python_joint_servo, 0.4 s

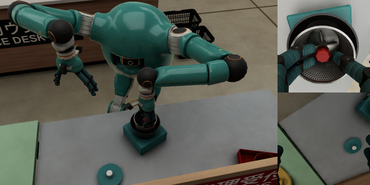R joints 154 59 -88 89 123 -100 -25, 493 -92 1030, 0 0 -100, 0 100 0, 126, tips 0 -75 146, 12 74 147, -12 74 147. L joints 130 75 -84 123 -75 84 -66, 438 160 853, 1 -1 -100, -78 -63 0, 26, tips 0 22 146, 12 -21 147, -12 -21 146. Torso joints 310. Base. Camera 1041 297 1696, -65 -18 -74, -26 96 0
right.servo_j([2.684, 1.022, -1.541, 1.558, 2.140, -1.738, -0.443])
right.gripper.move(0.126)
right.move_thumb(0.000, -0.075, 0.146)
right.move_index(0.012, 0.074, 0.147)
right.move_middle(-0.012, 0.074, 0.147)
left.servo_j([2.277, 1.314, -1.465, 2.142, -1.302, 1.472, -1.149])
left.gripper.move(0.026)
left.move_thumb(0.000, 0.022, 0.146)
left.move_index(0.012, -0.021, 0.147)
left.move_middle(-0.012, -0.021, 0.146)
torso.move(0.310)
base.move(0.000, 0.000, 0.000)

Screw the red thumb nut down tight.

left.servo_j([2.327, 1.314, -1.527, 2.136, -1.287, 1.442, -0.282])
left.move_thumb(0.000, 0.022, 0.145)
